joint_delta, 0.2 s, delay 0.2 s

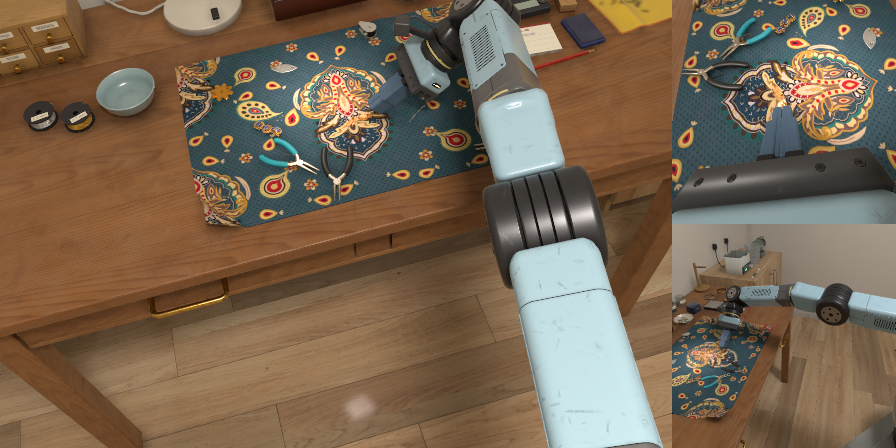R joints 55 84 -15 22 62 88 65, 786 -687 29, 57 48 -67, 70 -71 9, 0. Camera 383 13 873, 34 -45 -83, -86 -50 -8

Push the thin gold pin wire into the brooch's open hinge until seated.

R499499500504500498499502
